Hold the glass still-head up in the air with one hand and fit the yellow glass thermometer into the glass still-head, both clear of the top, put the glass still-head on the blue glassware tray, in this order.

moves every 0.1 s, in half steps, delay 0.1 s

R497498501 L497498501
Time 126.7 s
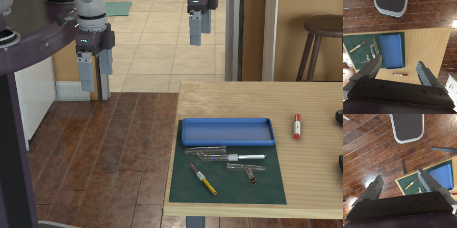C526 R457633564501600500531500595094e422516571 L521632632500600500531500595094e473526649

B502497500
B505490500
R499500497 B510481500
B516471500
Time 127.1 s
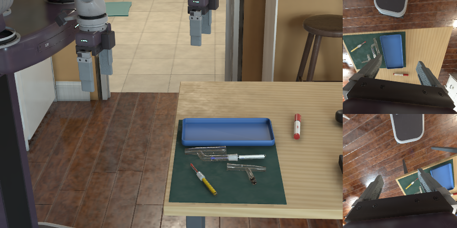C526 R457632562501600499531500595094e422516569 L521632630500600499531501595094e474526647

B521462500
B525455500
B528450500
B530446500
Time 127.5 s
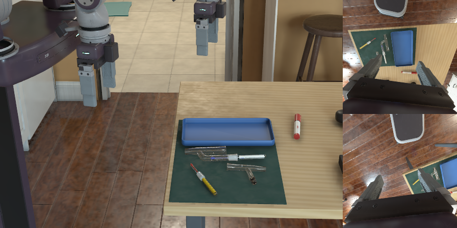C526 R461633541501600500531500595094e426516551 L525632609500600500531500595094e477526629

B531444500
B531443500
L498498499 B530445500
B529448499
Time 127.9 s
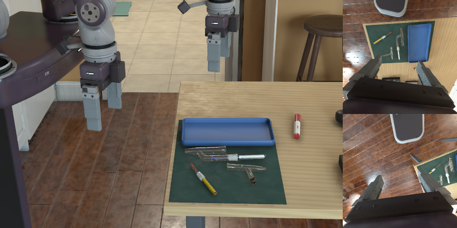C526 R467633513501600500531500595094e431516523 L531632581500600500531500595094e482526602

B526453499
B523459500
B518467500
B513475500
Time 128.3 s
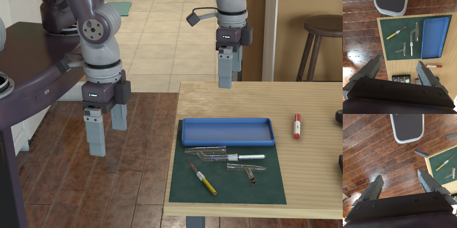C526 R471633490501600500531500595094e435516500 L535632558500600500531500595094e487526578

B508485500
hold
hold
hold
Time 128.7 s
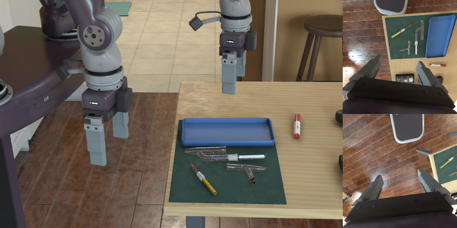C526 R472633484501600500531500595094e437516492 L536632553500600500531500595094e488526570

hold
hold
hold
hold
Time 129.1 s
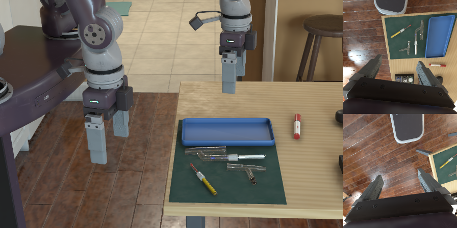C526 R472633485501600500531500595094e437516492 L536632553500600500531500595094e489526570

hold
R499500504500502500460 L498502503500500500460
R506504509500506500460 L502520508500498500460
R514512515500512500460 L506542516500496500462
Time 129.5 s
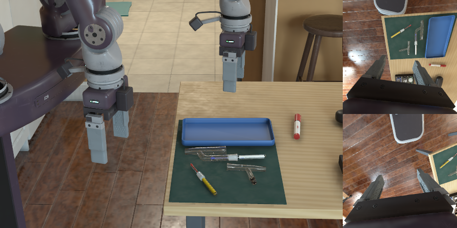C526 R472633485501600500533500595074e437516492 L536633553500600500531500595059e489526570

R524518521500520500473 L509566526500492500500
R531522529500526500500 L510582531500490500500
R533526533500530500500 L509590533498490499500
R531526533500530500500 L508590530499490497500
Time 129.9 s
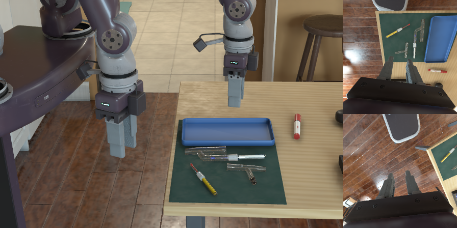C526 R479638490500600500548500588032e444519493 L538649559499600500525500597036e496535571

R529524532501530498500 L507592529501490498500
R532524532501530498500 L508592527501490498500
R533524530501530498500 L507592525499490497500
R533524530501528498500 L505590521499490497500
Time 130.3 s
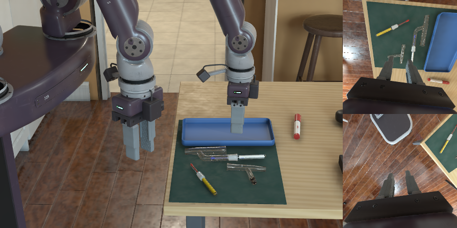C526 R486644498500600500567501574032e452524497 L541670565499600500518500598036e506550573

R528522526500526500500 L503580517501490498500
R523518523500522500500 L502568511501492498500
R515512517501516498500 L499552504499494497500
R509508511501510498500 L499536502
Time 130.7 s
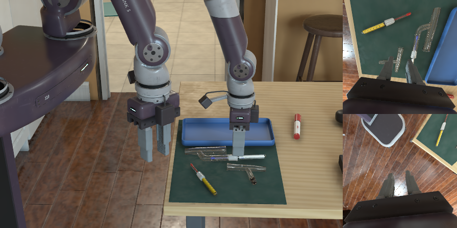C526 R492648503499600500579501561032e459530501 L542687569499600500511500599036e511566574

R505504506 L497516501
hold
L498498499
hold
hold
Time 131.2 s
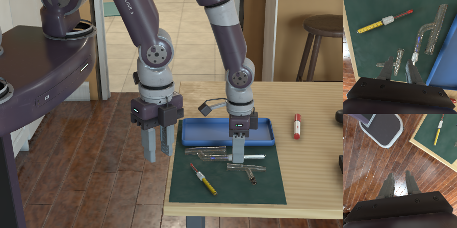C526 R494649505500600500581500558032e460531502 L542691569500600500510500599036e512570574

hold
R496498499
R496496499 L497496501
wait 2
L498498499
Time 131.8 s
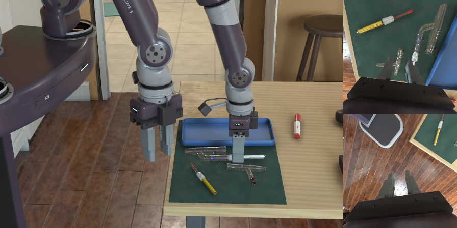C526 R493649505500600500581500558032e460531502 L542690569500600500510500599036e512570574

hold
L497500498
L497504498
L498508496
L498508496500502500500
L498508496
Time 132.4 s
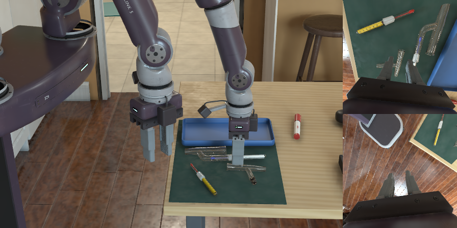C526 R493649505500600500581500558032e460531502 L541692568500600500510500599036e512571574

L497508498
L497510498
L497510498
L498508499
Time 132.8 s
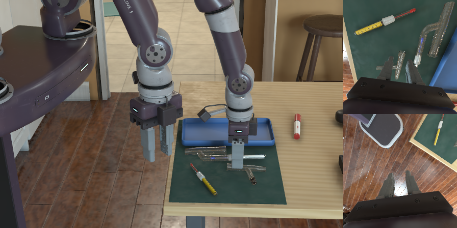C526 R493649505500600500581500558032e460531502 L541694568500600500511500599036e513573573

L497508501
L497510501
L498510499
L500508500
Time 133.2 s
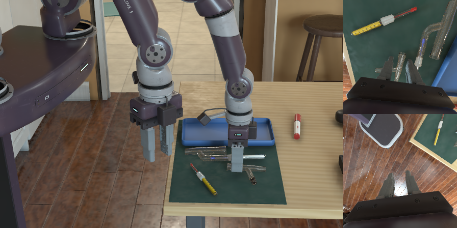C526 R493649505500600500581500558032e460531502 L541697568500600500511500599036e513576573

L497508501
L497510501
L498510499
L498508499
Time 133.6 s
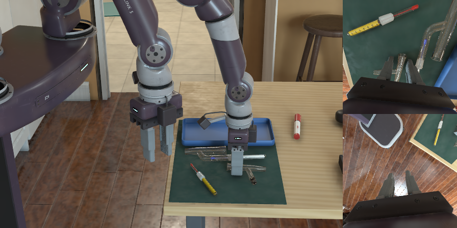C526 R493649505500600500581500558032e460531502 L541700568500600500511500599036e513578573

L498508499
L498498499
hold
hold
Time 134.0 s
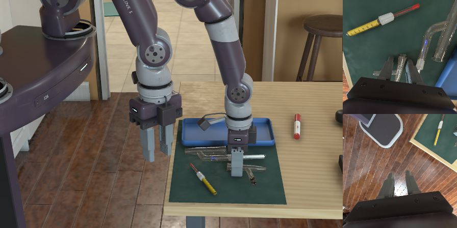C526 R493649505500600500581500558032e460531502 L541700568500600500511500599036e513579573

hold
hold
hold
hold
L497498501500500500464
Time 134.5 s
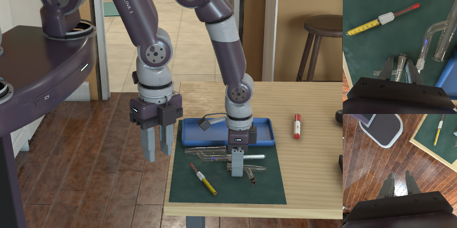C526 R493649505500600500581500558032e460531502 L541700568500600500511500599036e513579573

hold
hold
L498498499
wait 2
R508510517500502500500 L499486502
